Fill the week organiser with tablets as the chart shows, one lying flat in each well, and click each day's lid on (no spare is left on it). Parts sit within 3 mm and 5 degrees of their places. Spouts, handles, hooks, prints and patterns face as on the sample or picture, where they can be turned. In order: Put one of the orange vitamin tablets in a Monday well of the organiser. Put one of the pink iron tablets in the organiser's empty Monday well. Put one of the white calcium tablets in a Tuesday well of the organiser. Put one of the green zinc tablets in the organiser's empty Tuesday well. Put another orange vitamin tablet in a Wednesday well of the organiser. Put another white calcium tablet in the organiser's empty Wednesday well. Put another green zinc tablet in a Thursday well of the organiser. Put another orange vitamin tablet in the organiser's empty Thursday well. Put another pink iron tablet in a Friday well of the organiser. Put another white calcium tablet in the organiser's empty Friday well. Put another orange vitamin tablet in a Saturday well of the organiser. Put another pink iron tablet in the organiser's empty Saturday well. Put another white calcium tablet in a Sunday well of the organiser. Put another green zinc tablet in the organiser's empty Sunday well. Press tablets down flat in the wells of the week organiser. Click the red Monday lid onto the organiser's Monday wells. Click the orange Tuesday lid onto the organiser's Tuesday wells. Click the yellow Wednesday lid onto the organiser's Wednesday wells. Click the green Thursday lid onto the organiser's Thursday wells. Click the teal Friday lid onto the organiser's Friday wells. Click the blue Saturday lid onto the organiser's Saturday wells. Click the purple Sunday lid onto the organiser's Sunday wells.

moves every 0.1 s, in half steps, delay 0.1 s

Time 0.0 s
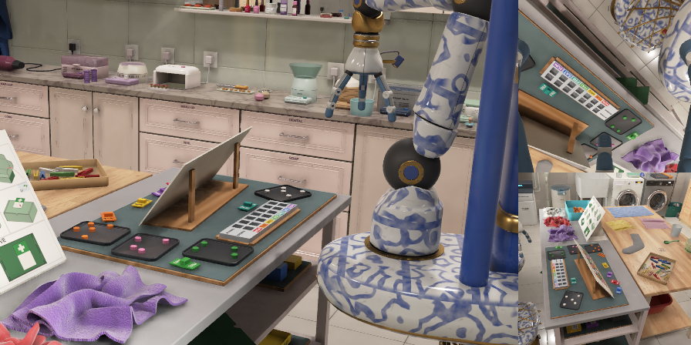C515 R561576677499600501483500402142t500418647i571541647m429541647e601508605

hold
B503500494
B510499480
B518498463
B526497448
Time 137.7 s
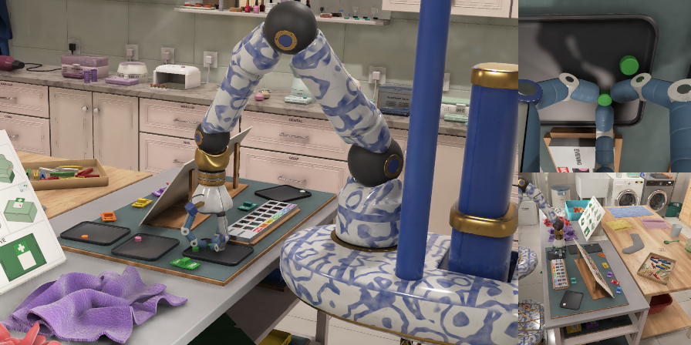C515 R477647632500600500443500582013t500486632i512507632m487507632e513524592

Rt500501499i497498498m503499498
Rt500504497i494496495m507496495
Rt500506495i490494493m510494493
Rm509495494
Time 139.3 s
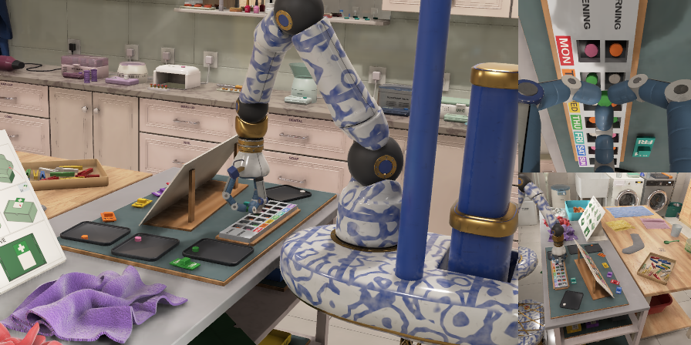C515 R500637669500600499443501582009t500488631i511506631m489506631e518517613

R557502595
R556502596
R553504593
R553508588
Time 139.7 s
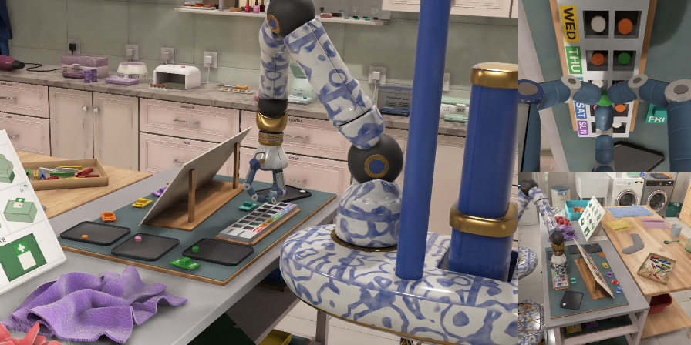C515 R512637689500600499443500582009t500488631i511506631m489506631e515520627

R544518572e488528562
R531530552e486530553
R518534530e489524539
R507528513e493516523
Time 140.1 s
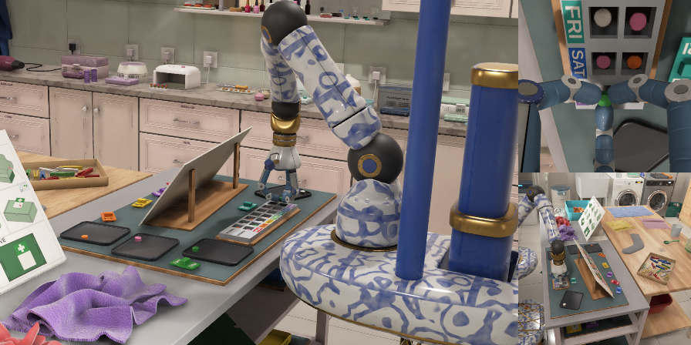C515 R520642703500600499443501582009t500488631i511506631m489506631e513525641

R501518503e497508510
Re499504502
hold
hold
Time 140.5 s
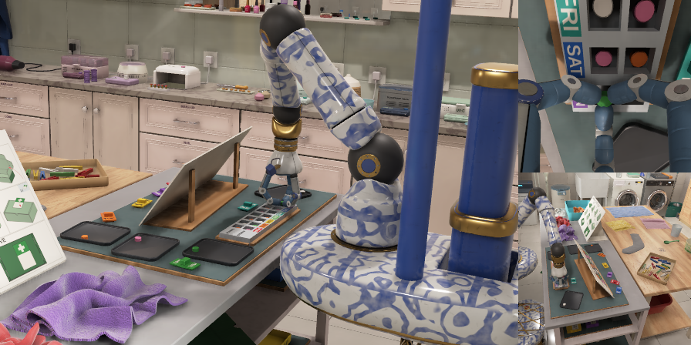C515 R521644704500600500443500582009t500488631i511506631m489506630e512527644

R500500500
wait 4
R500500500
hold
hold
hold
Rt500503499i494498497m505497497
Rt500501500i499500500m501499500
Rt500499500i501500500m499500500
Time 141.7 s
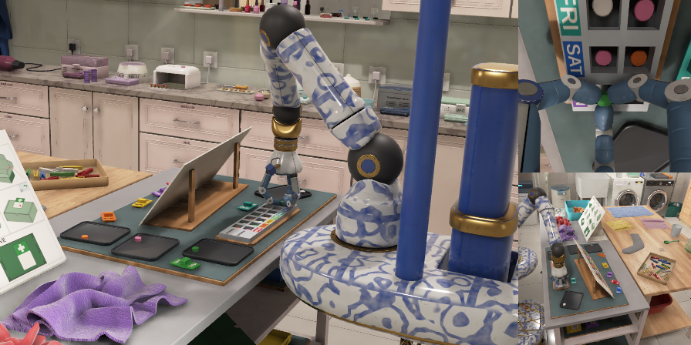C515 R521644704500600500443500582009t500488631i511506631m489506631e512527644

Rt500498500i501500500m499501500
Rt500498499i502501499m498501499
Rt500497500i502501500m498501500
Rt500492500i507505500m493505500
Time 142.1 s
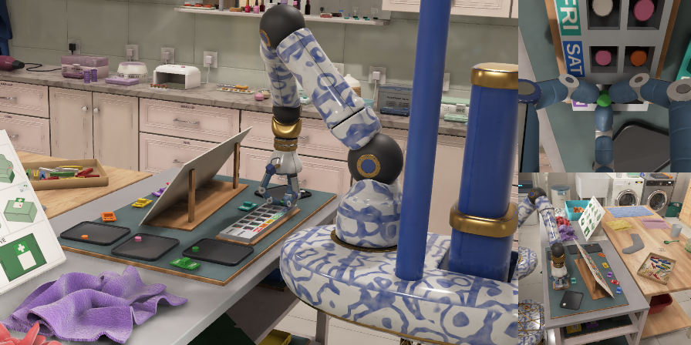C515 R521644704500600500443500582013t500485631i512506631m487507631e512527644

Rt500484501i514509501m486509501
Rt500478504i521513504m480513505
Rt500475509i523514511m476514512
Rt500473513i523514514m484509513
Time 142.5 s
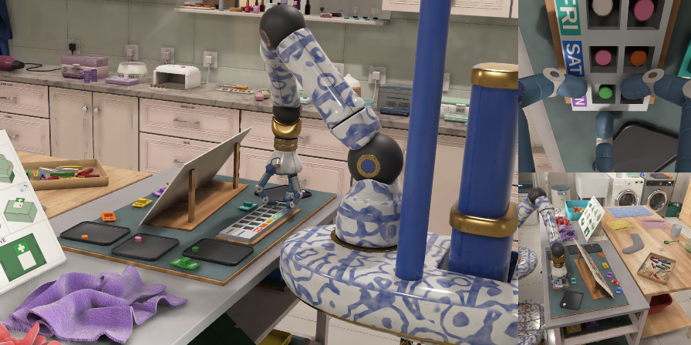C515 R521644704500600500443500582041t500471632i524514632m475515632e512527644

Ri521512514m495503509
Rt500485508i520512511m502499504
Rt500503502i521512509
Rt500511500
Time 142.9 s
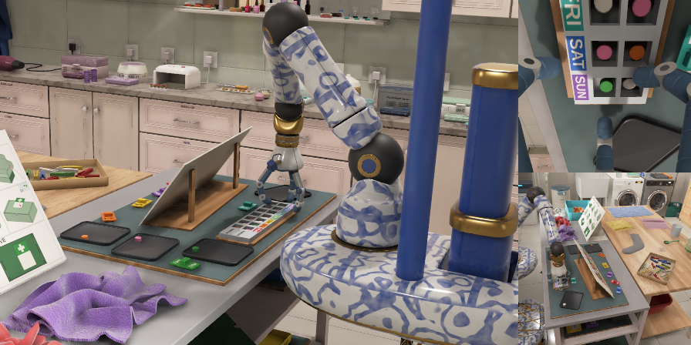C515 R521642705499600500443499582076t500446645i532519641m461523645e513526644

Ri519511507m501499500
hold
hold
hold
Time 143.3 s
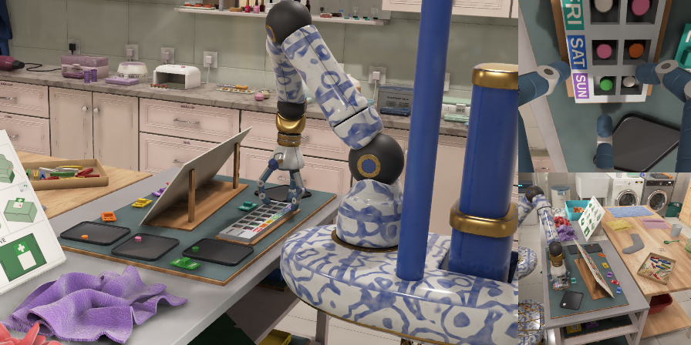C515 R521641705497600500444498583070t500456645i536521644m462522646e515525644

hold
hold
hold
R496522500
R496512500i514509505
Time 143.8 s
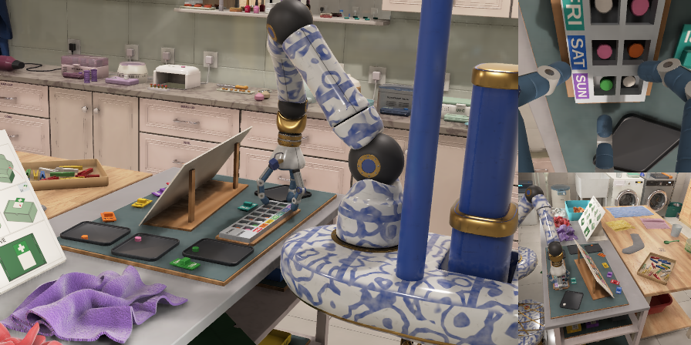C515 R521641704496600500444497582071t500457645i538521645m462522646e515525644

R493500505i513509504
R492488516
R490480524
R495476522i495497498
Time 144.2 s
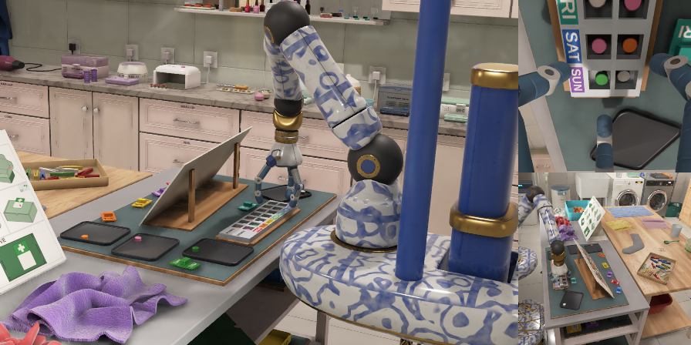C515 R520639707499600500443499582080t500457645i549529649m462522646e514526643

R497482514i489493497
Ri489493497
hold
hold
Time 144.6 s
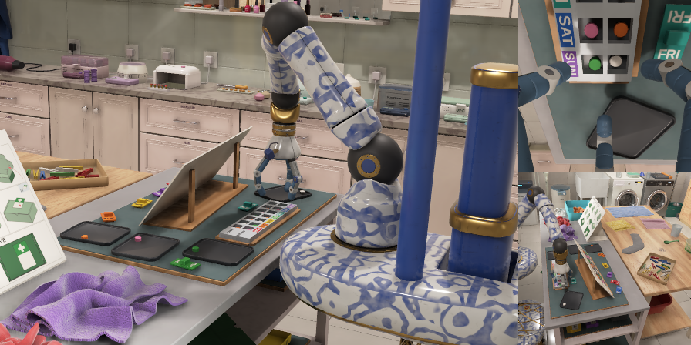C515 R519636709500600500443500582072t500457645i539523646m462522646e513526643

R513496496501500494500
R527496491501500485500
R527510491501500480500
R519526494500500482500
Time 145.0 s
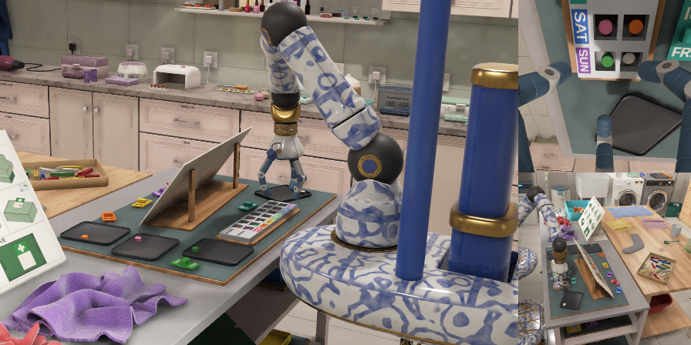C515 R523635708507600501444503582071t500457645i538522646m462522646e513526642

R511528497501500489500
R505520498
R501512498
R499504502
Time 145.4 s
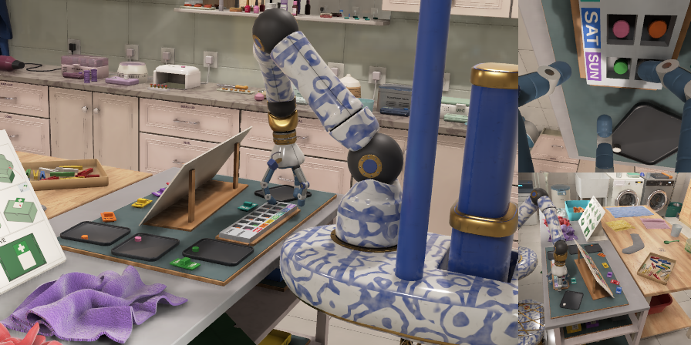C515 R525640708513599501444507582071t500457645i537522645m462522646e508529642

hold
R498502504
R498502504
R498502504
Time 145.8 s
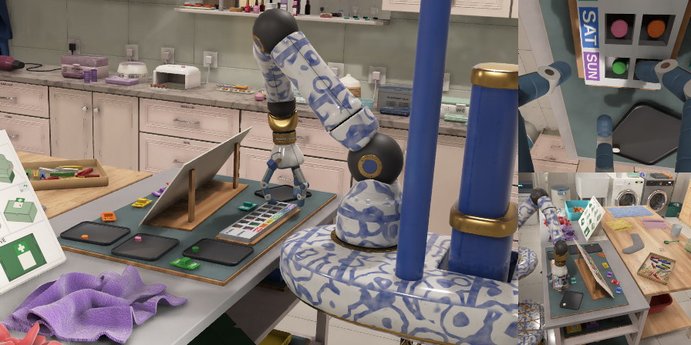C515 R525640708513599501444506582070t500457645i537520645m462522646e508530643

R498498504i501503501
R499490502
R503480504e497498492
R503472506i500499500e500496491
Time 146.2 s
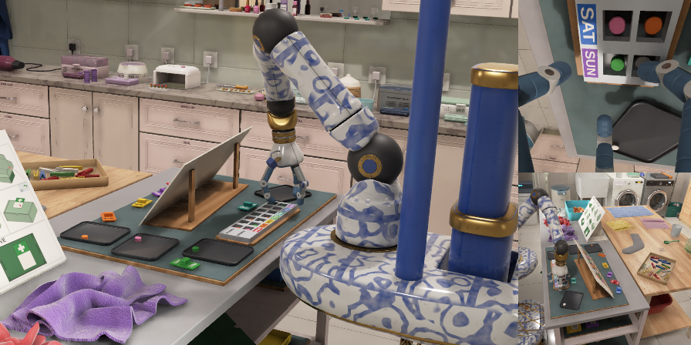C515 R525639708513599501444507582071t500457645i537522646m462522646e508530642

R503476508i500499500
R504482509
R503490506
hold
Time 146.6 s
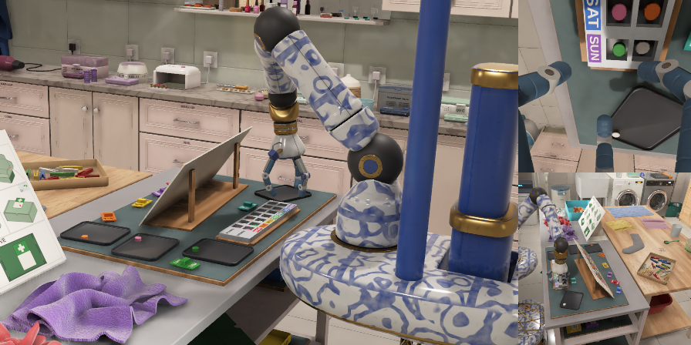C515 R526634710513599501444507582071t500457645i538522646m462522646e509529641

hold
hold
R508500493
R516500486
R524506481
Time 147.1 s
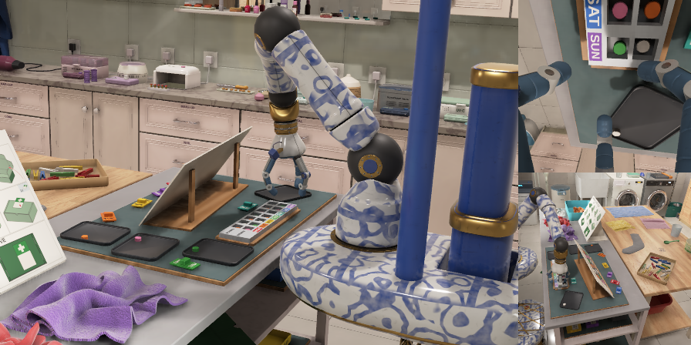C515 R526634710514599501444507582071t500457645i538522646m462522646e509528641

R524516479
R517524484
R508526493
R503524499
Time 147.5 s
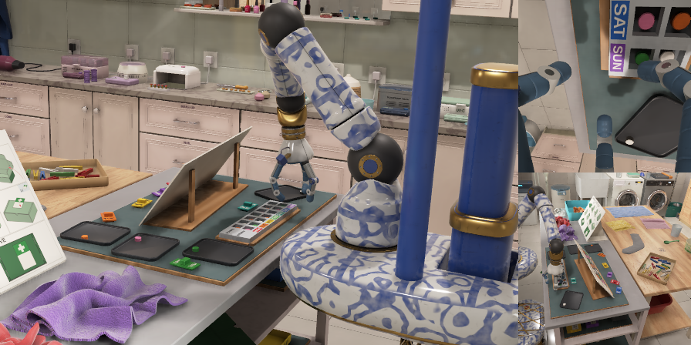C515 R531637706513599501444506582071t500457645i538522646m462522646e511527641

R501516498
R500508500
hold
R501504498
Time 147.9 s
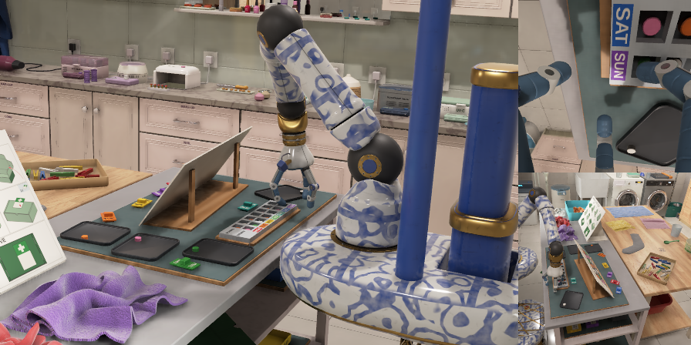C515 R531640706513599501444506583070t500457645i536521645m462522646e511528643

R500504496i501501501
R501504494i502501501
R501502494
R502498496i503500501
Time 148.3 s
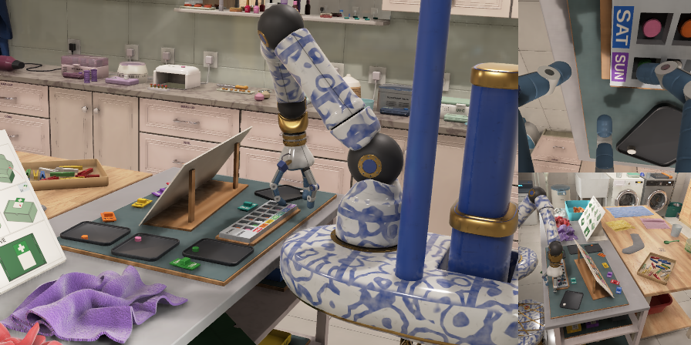C515 R531640705513599501444506583070t500457645i535522645m462522646e511527642

R501492498i503500501
R501480503i503500501
R503472506i501500500
R504474509i499500500
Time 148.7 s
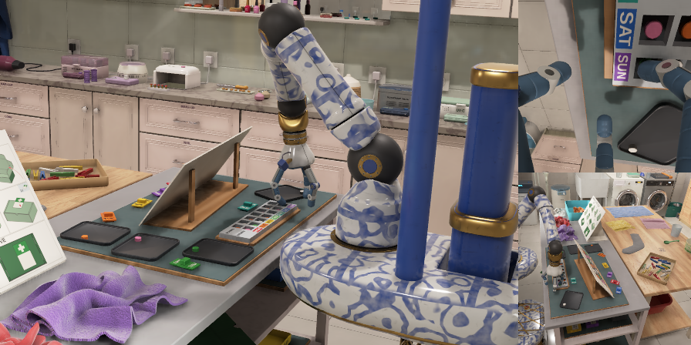C515 R531638705513599501444507582071t500457645i538522646m462522646e512526641

R503482508
R502490505
hold
hold
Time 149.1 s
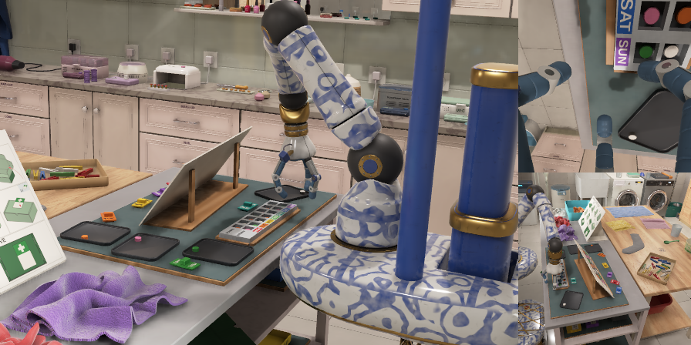C515 R532634706513599501444507582071t500457645i538522646m462522646e513525640

hold
R495498488
R489496474e495494475
R479500453
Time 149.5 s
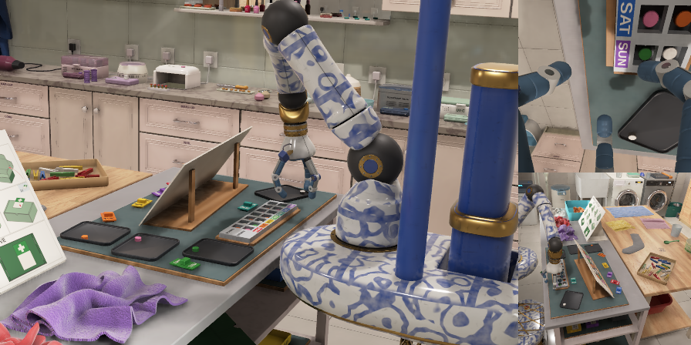C515 R532634706514599501444507582071t500457645i538522646m462522646e513525639

R470504440
R470508437
R474510446498500499500
R483520464
